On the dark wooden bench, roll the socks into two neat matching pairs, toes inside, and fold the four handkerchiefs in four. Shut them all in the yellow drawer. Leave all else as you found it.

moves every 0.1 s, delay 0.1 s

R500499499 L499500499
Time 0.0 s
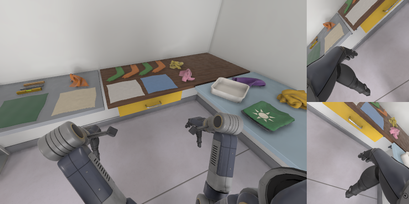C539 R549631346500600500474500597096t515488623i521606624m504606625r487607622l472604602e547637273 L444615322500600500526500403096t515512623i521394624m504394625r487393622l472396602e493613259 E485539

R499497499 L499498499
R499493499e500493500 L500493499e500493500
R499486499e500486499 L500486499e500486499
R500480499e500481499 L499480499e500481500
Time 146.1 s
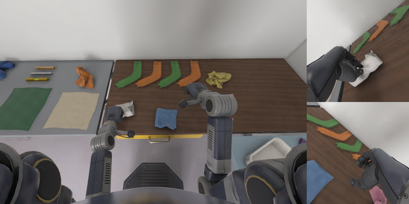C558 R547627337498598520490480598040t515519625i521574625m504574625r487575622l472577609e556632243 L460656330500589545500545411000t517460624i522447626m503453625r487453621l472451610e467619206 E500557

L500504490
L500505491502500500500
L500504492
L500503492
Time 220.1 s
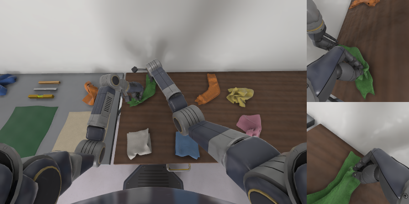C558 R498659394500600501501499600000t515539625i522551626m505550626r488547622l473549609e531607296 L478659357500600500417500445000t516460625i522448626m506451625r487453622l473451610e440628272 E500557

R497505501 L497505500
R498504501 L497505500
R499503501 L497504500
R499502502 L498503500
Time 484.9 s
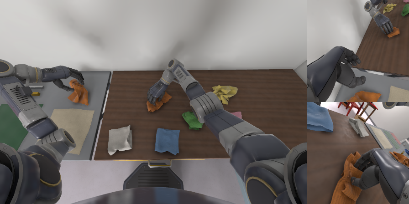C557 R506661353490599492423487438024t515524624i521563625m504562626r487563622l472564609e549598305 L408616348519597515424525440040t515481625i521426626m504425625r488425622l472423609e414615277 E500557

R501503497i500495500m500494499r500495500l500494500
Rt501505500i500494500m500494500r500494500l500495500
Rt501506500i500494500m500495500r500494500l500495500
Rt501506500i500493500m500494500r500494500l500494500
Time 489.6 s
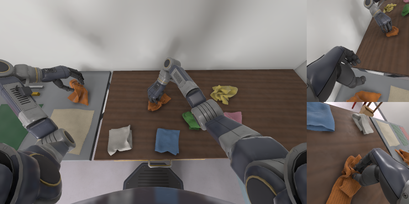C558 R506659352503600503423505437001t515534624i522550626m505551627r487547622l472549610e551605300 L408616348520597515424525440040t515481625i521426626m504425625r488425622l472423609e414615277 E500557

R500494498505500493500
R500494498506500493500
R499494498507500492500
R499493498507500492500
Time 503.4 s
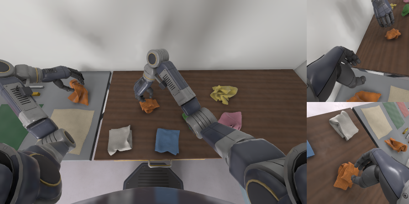C558 R495636343519598508408521466023t515528625i521566625m504565625r488566622l472568609e549611295 L408617348520597515424525440040t515481625i521426626m504425625r488425622l472423609e415615277 E500557

R517496503497501508500
R516497502497501507500
R515497502498501506500
R514498503498501505500
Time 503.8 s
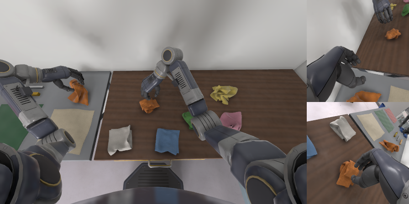C558 R501634344507600503406508466023t515528625i521566625m504565625r488566622l472568609e552612293 L408617348520597515424525440040t515481625i521426626m504425625r488425622l472423609e414615277 E500557

R513498502498501505500
R512498502498501505500
R508499501
R503499499499500501500
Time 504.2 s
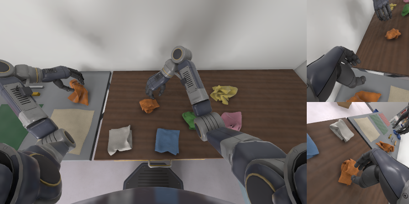C558 R506634346500600501405500468023t515528625i521566625m504565625r488566622l472568609e554613293 L408617348520597515424525440040t515481625i521426626m504425625r488425622l472423609e414615277 E500557

hold
hold
hold
R501500499
hold
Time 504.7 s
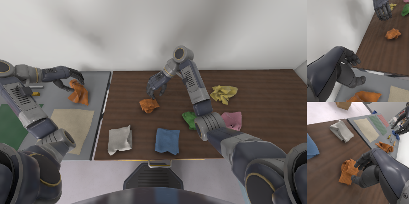C558 R506634346499600500405499467023t515528625i521566625m504565625r488566622l472568609e554613293 L408617348519597515424525440040t515481625i521426626m504425625r488425622l472423609e415615277 E500557

R501501499
hold
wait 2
R500500499t500492500i500508500m500508500r500508500l500508500
R499501499t500484500i500517500m500516500r500512500l500514500
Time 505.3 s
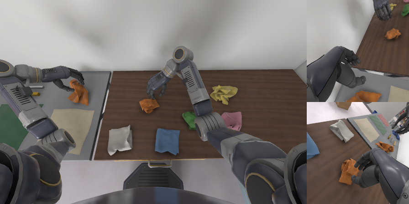C558 R506634346499600500405499467023t515528625i521566625m504566625r488566622l472568609e554613293 L408617348520597515424525440040t515481625i521426626m504425625r488425622l472423609e414615277 E500557

R498502499t500477500i500523500m500519500r500518500l500519500
R498502499t500474500i500525500m500522501r500523500l500520497
R498503499t500475498i500524499m500525500r500525500l501518494
R497503499m500519499l501513495
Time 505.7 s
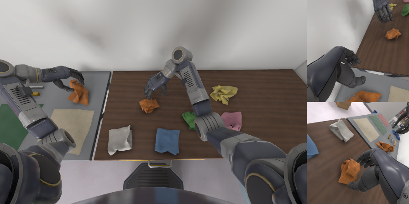C558 R505635346499600500405499468079t515499625i521595626m504591626r488591622l472592608e554613293 L408617348519597515424525440040t515481625i521426626m504425625r488425622l472423609e414615277 E500557

R497504498r500510499
R497504498r500505499l500503498
R496505499l499503499
R495505499l499502499
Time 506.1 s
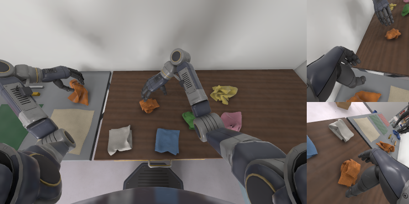C558 R503637346499600500405499468096t515488623i521606624m504606625r488606621l473602603e553613292 L408617348519597515424525440040t515481625i521426626m504425625r488425622l472423609e414615277 E500557

R495506499
R495506499
R496506499
R496505499
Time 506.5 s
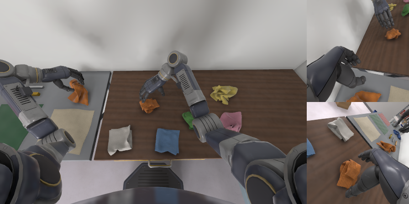C558 R500640346499600500405499467096t515488623i521606624m504606625r488607621l472604602e552614292 L408617348519597515424525440040t515481625i521426626m504425625r488425622l472423609e414615277 E500557

R495505499
R495505499
R496505498
R497505498500500499500
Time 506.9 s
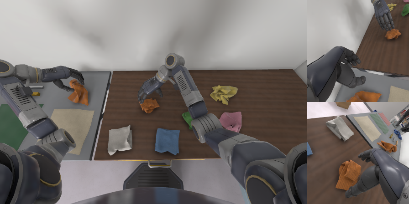C558 R498643346499600500405499467096t515488623i521606624m504606625r488607621l472604602e551614291 L408617348519597515424525440040t515481625i521426626m504425625r488425622l472423609e414615277 E500557

R497504499
R497503499
R498502499
R498502499
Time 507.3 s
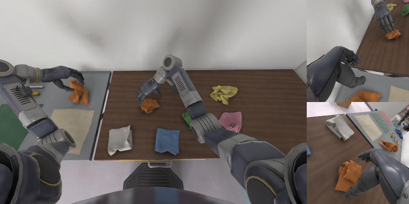C558 R496645346500600500405500467096t515488623i521606624m504606625r488607621l472604602e550614291 L408617348519597515424525440040t515481625i521426626m504425625r488425622l472423609e414615277 E500557

R498502499
R499502499
hold
hold
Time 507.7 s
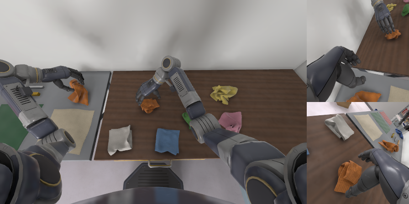C558 R495646346500600500405500467096t515488623i521606624m504606625r488607621l472604602e550614291 L408617348520597515424525440040t515481625i521426626m504425625r488425622l472423609e415615277 E500557

hold
hold
hold
hold
R501499499
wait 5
R501501499
R501502499
R501504498
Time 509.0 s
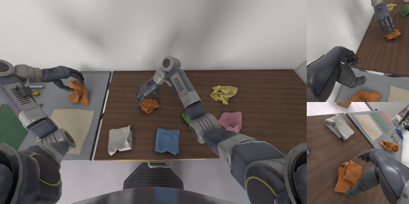C558 R495646346500600500405500467096t515488623i521606624m504606625r488607621l472604602e550614291 L408617348519597515424525440040t515481625i521426626m504425625r488425622l472423609e415615277 E500557

R501505498
R501505499
R501505499
R501505499
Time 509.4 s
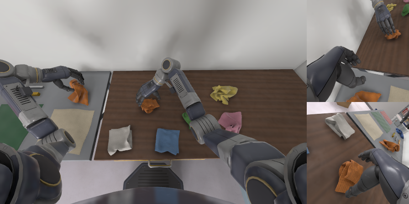C558 R495648346500600500405500467096t515488623i521606624m504606625r488607621l472604602e550614291 L408617348519597515424525440040t515481625i521426626m504425625r488425622l472423609e415615277 E500557

R501505499
R501505499
R501505498
R501505499
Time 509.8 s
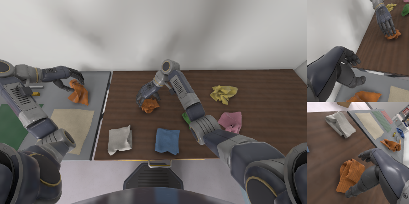C558 R495651346500600500405500467096t515488623i521606624m504606625r488607621l472604602e550615290 L408617348519597515424525440040t515481625i521426626m504425625r488425622l472423609e415615277 E500557

R501505499
R500504499
R500505499
R501505499
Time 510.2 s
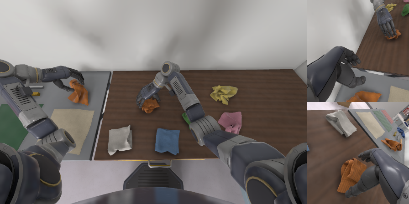C558 R495653345500600500405500467096t515488623i521606624m504606625r488607621l472604602e550615290 L408617348519597515424525440040t515481625i521426626m504425625r488425622l472423609e414615277 E500557

R501505499
R501505499
R501505499501500501500
R501505499
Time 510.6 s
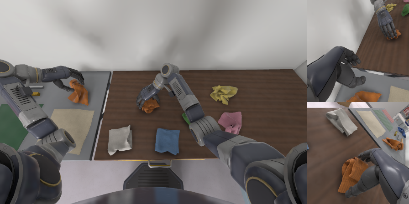C558 R495656345500600500405500467096t515488623i521606624m504606625r488607621l472604602e550616289 L408617348519597515424525440040t515481625i521426626m504425625r488425622l472423609e415615277 E500557

R501505499
R501505499
R501505499
R501505499
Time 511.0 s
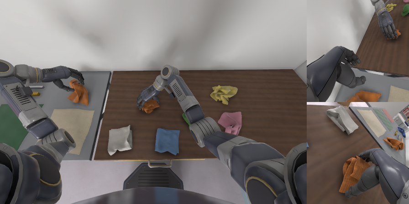C558 R495658346500600500405500467096t515488623i521606624m504606625r488607621l472604602e550616289 L408617348519597515424525440040t515481625i521426626m504425625r488425622l472423609e414615277 E500557

R501505498
R501505499
R501504499
R501503499
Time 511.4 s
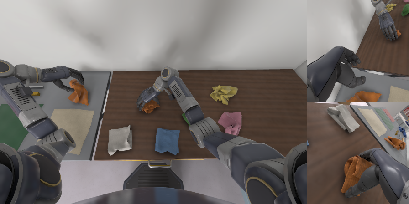C558 R495661345500600501405500467096t515488623i521606624m504606625r488607621l472604602e550616288 L408617348519597515424525440040t515481625i521426626m504425625r488425622l472423609e415615277 E500557

R501503499
R501501499
hold
hold
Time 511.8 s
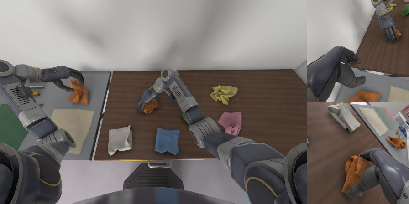C558 R495662345500600501405500467096t515488623i521606624m504606625r488607621l472604602e550616288 L408617348519597515424525440040t515481625i521426626m504425625r488425622l472423609e415615277 E500557

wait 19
Rt500511501i500489501m500493500r500493500l500496502
Rt500517501i500484501m500488500r500487500l501492504
Rt500515501i500486501m500488500r500487500
Rt500513500i500488500m500488500r500488500l500495503
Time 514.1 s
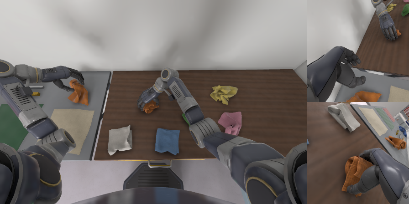C558 R495662345500600501405500467075t515503624i521591625m504595625r488595621l473597606e550616288 L408617348520597515424525440040t515481625i521426626m504425625r488425622l472423609e415615277 E500557

Rt500514500i500488500m500488500r500487500l500491503
Rt500506500i500489500m500488500r500488500l500487503
Rt500504500i500495500m500490500r500495500l500490502
Rt500503500i500497500m500495500r500495500l500494500
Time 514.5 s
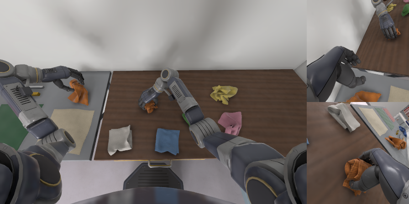C558 R495662345500600501405500467051t515513624i521578626m504580625r488581621l472584609e550616288 L408617348519597515424525440040t515481625i521426626m504425625r488425622l472423609e415615277 E500557

Rm500497500l500495500
Rt499500500m500499500r500495500l500495500
Rt500510499i500493499m500496500r500493500l500492500
Rt500502500i500498500m500499500r500497500l500497500
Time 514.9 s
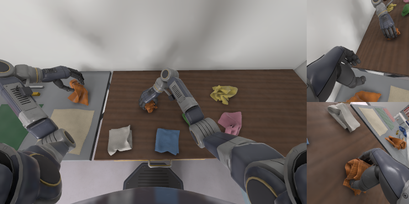C558 R495662345500600501405500467045t515516624i521576625m504577625r488575621l472577609e550616288 L408617348519597515424525440040t515481625i521426626m504425625r488425622l472423609e415615277 E500557

Rt501510499i500495500m500497500r500495500l500496500
Rt501513498i500493499m500495499r500495500l500496500
Rt500509498i500494499m500496499
Rt500503500m500496500r500495500l500495500
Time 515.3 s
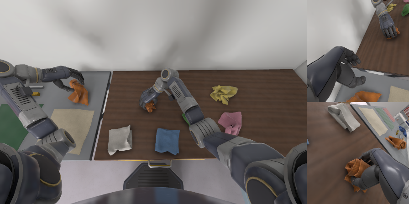C558 R495662345500600501405500467027t516528623i521569625m504572624r488570622l472572609e550616288 L408617348520597515424525440040t515481625i521426626m504425625r488425622l472423609e415615277 E500557

Rt499499500r500496500l500496500
Rt499498501
Rr500498500l500498500
Rt500499500r500498500
Rt500499500i500500501l500498500
hold
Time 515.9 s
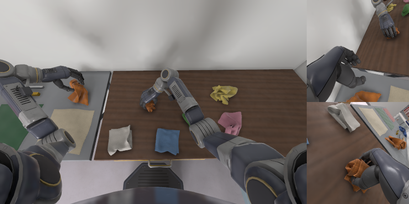C558 R495662345500600501405500467030t516524624i521569625m504570625r488565622l472566609e550616288 L408617348520597515424525440040t515481625i521426626m504425625r488425622l472423609e415615277 E500557

hold
R501499499499500500500r500499500
Rm500499500
hold
hold
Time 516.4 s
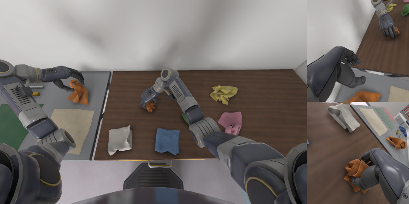C558 R495662345500600500405500467030t516524624i521568626m504569625r488564622l472566609e550616289 L408617348520597515424525440040t515481625i521426626m504425625r488425622l472423609e415615277 E500557

Ri500499500
Rr500499500
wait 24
R501499499
R501497499
R501494500
R501492500l500499500
R501491499
R501491499
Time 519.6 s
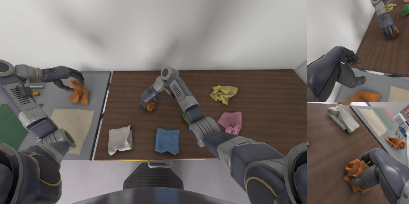C558 R495659346500600500405500467030t516524624i521568626m504569625r488564622l472566609e550616289 L408617348520597515424525440040t515481625i521426626m504425625r488425622l472423609e414615277 E500557

R501491499
R501490499
R501489499
R501489499
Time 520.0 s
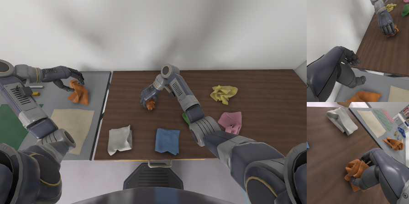C558 R495655346500600500405500467030t516524624i521568626m504569625r488564622l472565609e550615289 L408617348520597515424525440040t515481625i521426626m504425625r488425622l472423609e414615277 E500557

R501488499
R501487499
R501488499
R501489499
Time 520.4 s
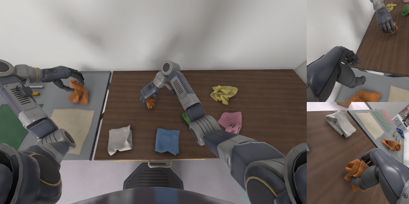C558 R495650346500600500405500467030t516524624i521568626m504569625r488564622l472565609e550615290 L408617348520597515424525440040t515481625i521426626m504425625r488425622l472423609e414615277 E500557

R501489499501501499500
R501490499501506499500
R501491498500512500500
R501492497500515501500
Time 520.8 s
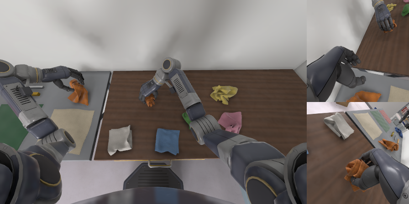C558 R496646345501600500404501473030t515524624i521568626m504569625r488564622l472565609e551616289 L408617348520597515424525440040t515481625i521426626m504425625r488425622l472423609e415615277 E500557

R501492496500516500500
R501492495500517500500
R501493494500516500500
R501494493500515500500
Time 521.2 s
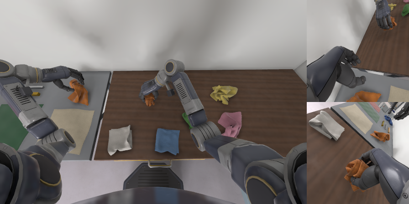C558 R496643344500600500400500498030t515524624i521568626m504569625r488564622l472565609e551620283 L408617348520597515424525440040t515481625i521426626m504425625r488425622l472423609e414615277 E500557

R501494493500515500500
R501494493500515500500
R501495493500514500500
R501496493500512500500
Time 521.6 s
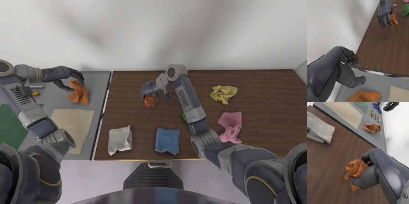C558 R496640341500600500402500521030t515524624i521568626m504569625r488564622l472565609e551623277 L408617348520597515424525440040t515481625i521426626m504425625r488425622l472423609e414615277 E500557

R501497493500511500500
R501497493500510500500
R501498494500510500500
R501498494501509500500
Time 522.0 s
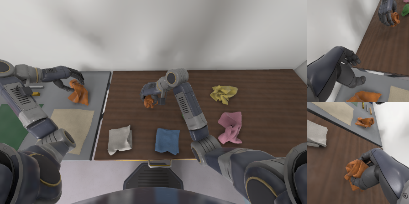C558 R496639339500600500407500537030t515524624i521568626m504569625r488564622l472565609e551626272 L408617348520597515424525440040t515481625i521426626m504425625r488425622l472423609e414615277 E500557

R501499494500508500500
R501499495500507500500
R501499495500506500500
R501499495500506500500
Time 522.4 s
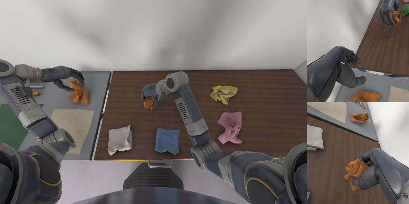C558 R496639337500600500412500548030t515524624i521568626m504569625r488564622l472565609e551627269 L408617348520597515424525440040t515481625i521426626m504425625r488425622l472423609e414615277 E500557

R501499496500505500500
R501500497500503500500
hold
R501499499
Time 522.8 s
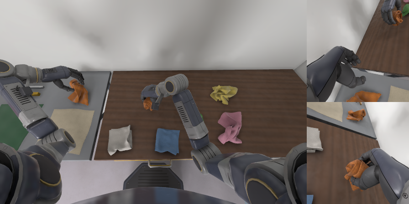C557 R496639336500600500416501554030t515524624i521568626m504569625r488564622l472565609e551627267 L408617348520597515424525440040t515481625i521426626m504425625r488425622l472423609e414615277 E500557

hold
hold
R495499499501499501500
R489499499501499502500
R486500499501499503500
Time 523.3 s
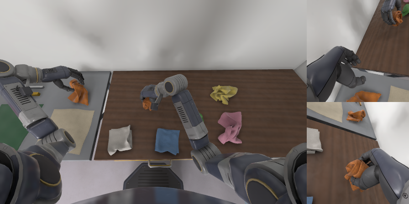C558 R493639336499600500415499553030t515524624i521568626m504569625r488564622l472565609e551627268 L408617348519597515424525440040t515481625i521426626m504425625r488425622l472423609e414615277 E500557

R485500499502498504500
R485500499502498504500
R484500499502499503500
R483500499502498504500
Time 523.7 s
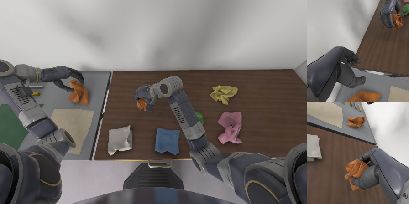C558 R486639336494600503414493551030t515524624i521568626m504569625r488564622l472565609e550627268 L408617348519597515424525440040t515481625i521426626m504425625r488425622l472423609e415615277 E500557

R483500499502498504500
R482500499502498504500
R481500499502498505500
R480501499502497505500
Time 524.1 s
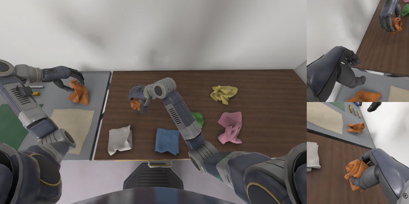C558 R477639336488599505413487548030t515524624i521568626m504569625r488564622l472565609e549627268 L408617348519597515424525440040t515481625i521426626m504425625r488425622l472423609e415615277 E500557

R479501498502497505500
R479501498503497506500
R478501499503497507500
R478502499503497507500
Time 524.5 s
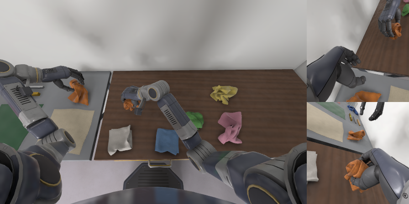C558 R467640336479597508412478543030t515524624i521568626m504569625r488564622l472565609e547627269 L408617348519597515424525440040t515481625i521426626m504425625r488425622l472423609e415615277 E500557

R479502499503497507500
R479502499503497507500
R480503499503497507500
R482504498504496508500
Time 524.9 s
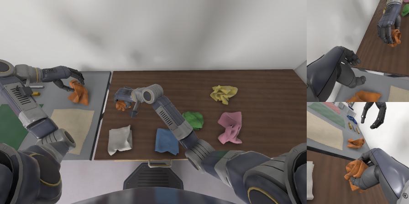C558 R457641337469594511413467537030t515524624i521568626m504569625r488564622l472565609e546626269 L408617348519597515424525440040t515481625i521426626m504425625r488425622l472423609e415615277 E500557

R484504498504496508500
R486504499504496508500
R487504499504496508500
R490505498503496508500
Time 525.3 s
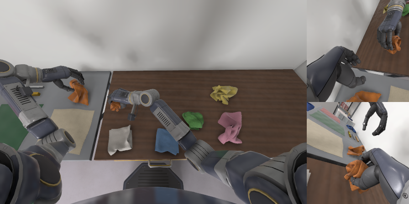C557 R449643337457589514416455530030t515524624i521568626m504569625r488564622l472565609e545626269 L408617348519597515424525440040t515481625i521426626m504425625r488425622l472423609e415615277 E500557

R494506498503495509500
R497506499504496509500
R500506499504497509500
R502509499503498509500
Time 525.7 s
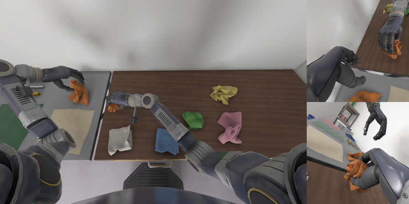C558 R447646336445582516421443522030t515524624i521568626m504569625r488564622l472565609e546627267 L408617348519597515424525440040t515481625i521426626m504425625r488425622l472423609e415615277 E500557

R503511499503499510500
R504512499503500511500
R504513498502500510500
R504512498503500509500
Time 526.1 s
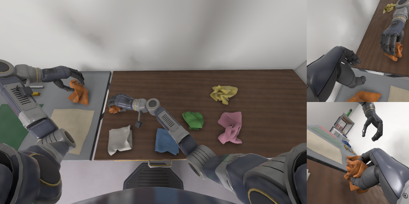C558 R448651336433572518430431519030t515524624i521568626m504569625r488564622l472565609e547628264 L408617348519597515424525440040t515481625i521426626m504425625r488425622l472423609e415615277 E500557

R504510497503500509500
R504508498
R504506498501500502500
R505504499
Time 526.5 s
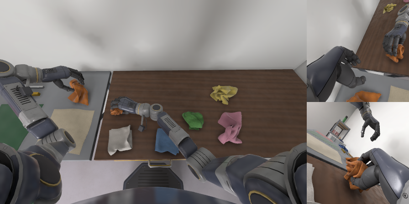C558 R449655336427566520437425517030t515524624i521568626m504569625r488564622l472565609e546629262 L408617348519597515424525440040t515481625i521426626m504425625r488425622l472423609e415615277 E500557

R506504498
R506503498
R505503497
R505502497
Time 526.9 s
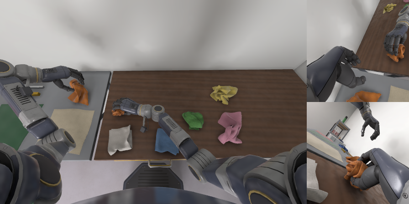C558 R451657335427566520437425517030t515524624i521568626m504569625r488564622l472565609e547629261 L408617348519597515424525440040t515481625i521426626m504425625r488425622l472423609e415615277 E500557

R505502498
R505501499
R505501498
R504501498
